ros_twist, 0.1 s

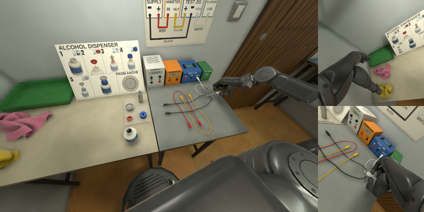R 364 -543 71, 5 13 -99, 98 18 8, 2, tips 18 34 105, 18 59 108, 7 45 63, -10 43 56, -22 42 51. L 460 383 480, 0 0 -100, -100 0 0, 96, tips 15 12 123, 21 -106 124, 4 -106 125, -13 -107 122, -28 -104 102. Base. Head -24 48. Camera 100 -33 513, 55 -27 -79, -40 -92 3

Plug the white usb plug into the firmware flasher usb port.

right_twist: {linear: {x: 0.065, y: -0.055, z: -0.011}, angular: {x: 0.01, y: -0.07, z: -1.11}}
right_gripper: {position: 0.000}
right_thumb: {thumb_x: 0.000, thumb_y: 0.000, thumb_z: 0.000}
right_index: {index_x: 0.000, index_y: 0.000, index_z: 0.000}
right_middle: {middle_x: 0.000, middle_y: 0.000, middle_z: 0.000}
right_ring: {ring_x: 0.000, ring_y: 0.000, ring_z: 0.000}
right_little: {little_x: 0.000, little_y: 0.000, little_z: 0.000}
left_twist: {linear: {x: 0.000, y: 0.000, z: 0.000}, angular: {x: 0.00, y: 0.00, z: 0.00}}
left_gripper: {position: 0.096}
left_thumb: {thumb_x: 0.000, thumb_y: 0.000, thumb_z: 0.000}
left_index: {index_x: 0.000, index_y: 0.000, index_z: 0.000}
left_middle: {middle_x: 0.000, middle_y: 0.000, middle_z: 0.000}
left_ring: {ring_x: 0.000, ring_y: 0.000, ring_z: 0.000}
left_little: {little_x: 0.000, little_y: 0.000, little_z: 0.000}
cmd_vel: {linear: {x: 0.000, y: 0.000}, angular: {z: 0.00}}
head: {pan: 0.00, tilt: 0.00}
